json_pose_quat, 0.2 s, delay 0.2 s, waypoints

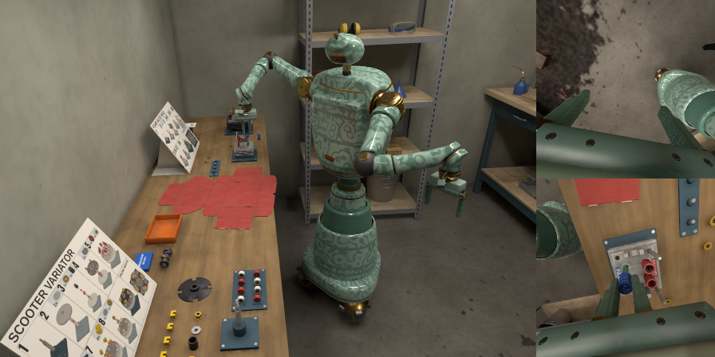R 318 -442 141, 1 1 -100, 82 -57 0, 19. L 154 573 83, 0 0 -100, 0 -100 0, 110. Base. Camera 1354 1135 832, -53 -72 -46, -79 61 -4
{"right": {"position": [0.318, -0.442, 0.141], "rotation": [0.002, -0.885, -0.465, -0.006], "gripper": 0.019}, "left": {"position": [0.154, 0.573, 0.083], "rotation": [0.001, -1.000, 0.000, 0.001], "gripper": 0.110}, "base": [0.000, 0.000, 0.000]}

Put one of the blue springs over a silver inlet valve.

{"right": {"position": [0.319, -0.443, 0.119], "rotation": [-0.004, -0.885, -0.466, -0.009], "gripper": 0.000}, "left": {"position": [0.155, 0.573, 0.083]}, "base": [-0.001, 0.000, 0.000]}
